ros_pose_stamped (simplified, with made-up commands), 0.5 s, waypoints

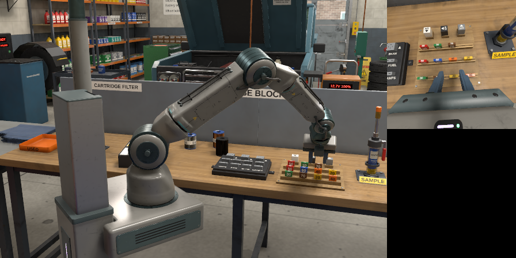R 721 -83 95, 44 37 -82, 64 -77 0, 38. Base. Camera -471 -1030 615, 54 80 -27, 83 -56 0
pose: {position: {x: 0.7208, y: -0.0834, z: 0.0954}, orientation: {x: -0.897, y: -0.325, z: -0.283, w: 0.102}}
gripper: {position: 0.0378}
base: {forward: 0.0000, left: 0.0000, turn_left: 0.000}

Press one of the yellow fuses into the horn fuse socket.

pose: {position: {x: 0.7195, y: -0.0840, z: 0.0786}, orientation: {x: -0.897, y: -0.324, z: -0.284, w: 0.101}}
base: {forward: 0.0001, left: 0.0000, turn_left: 0.000}
